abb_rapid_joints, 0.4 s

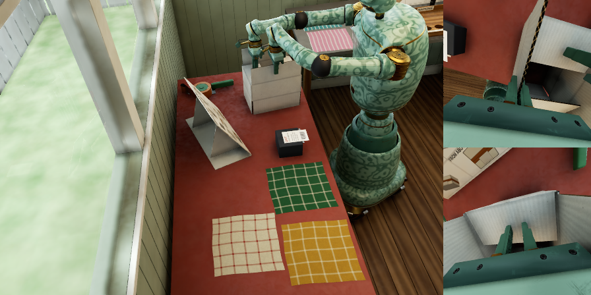R joints 93 13 -68 52 118 -114 66, 644 -99 207, 6 21 -98, 15 -97 -20, 20. L joints 107 7 -85 68 135 -119 111, 550 7 252, 1 -3 -100, 16 -99 3, 3. Torso joints 294. Base. Camera 744 1640 1353, 6 -72 -70, -99 3 -11
T_ROB_R: MoveAbsJ [93.4,13.1,-67.5,52.1,117.9,-113.8,66.0], vmax, fine, tool0;
T_ROB_R: g_MoveTo 20.5;
T_ROB_L: MoveAbsJ [106.6,6.9,-84.9,67.8,135.4,-118.8,111.2], vmax, fine, tool0;
T_ROB_L: g_MoveTo 2.9;
Set_torso [294.0];
Set_base [0.0,0.0,0.0];

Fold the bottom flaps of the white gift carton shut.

T_ROB_R: MoveAbsJ [97.7,15.5,-68.7,56.1,129.6,-123.4,74.4], vmax, fine, tool0;
T_ROB_L: MoveAbsJ [106.5,6.9,-84.9,67.8,135.4,-118.8,111.0], vmax, fine, tool0;
T_ROB_L: g_MoveTo 0.0;
Set_base [-0.1,0.1,0.0];
